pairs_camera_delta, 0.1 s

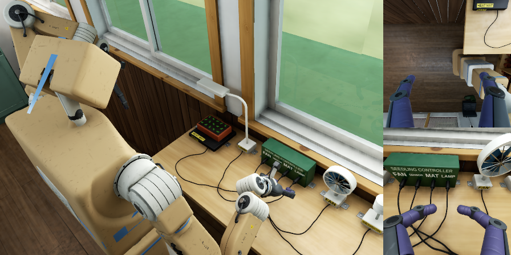R 322 205 1167, 62 12 77, 67 43 -61, 36, tips 0 -27 130, 0 26 131. L -310 -115 1341, 13 74 66, 70 41 -59, 126, tips 0 75 146, 0 -74 147. Base. Camera 1058, -13 -74 -66

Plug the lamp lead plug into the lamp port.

R: position x=+27 y=-6 z=+24 rotation rx=+0.3 ry=+0.3 rz=-0.4 grip=-7 thumb thumb_x=+0 thumb_y=+1 thumb_z=+0 index index_x=+0 index_y=-5 index_z=-1 | L: position x=+0 y=+0 z=+0 | base forward=+0 left=+0 turn_left=+0.0
